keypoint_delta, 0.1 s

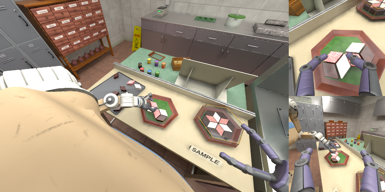R 295 332 74, -59 7 81, 81 2 59, 126, tips 0 -74 146, 0 74 147. L 64 557 362, 65 67 36, 40 10 -91, 50, tips 0 33 146, 0 -33 146. Base. Head 44 52. Camera 631, 0 79 61, 100 0 0

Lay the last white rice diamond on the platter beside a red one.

R500500500 L497500509496500523472501520i500499500 B500500500
